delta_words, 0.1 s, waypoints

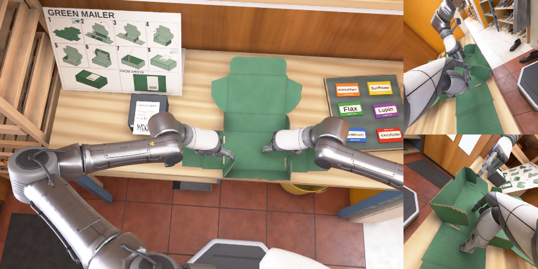R 251 1230 366, 0 100 4, -99 -1 12, 62, tips 10 -3 134, 16 104 136, 7 47 78, -11 44 69. L 21 1184 344, 10 99 -3, -99 10 -5, 0, tips 27 -85 102, 32 -120 130, 6 -44 70, -11 -40 64. Base. Camera 1246, 0 94 33, 100 1 0

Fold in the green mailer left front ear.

R right 2 down 13 near 1 tipright 1 close 15t500510501i500492501m500500499r500500498 L left 5 up 15 away 19 tipaway 2 tipright 2t500500500i500501500m500500499r500500500 B500500500
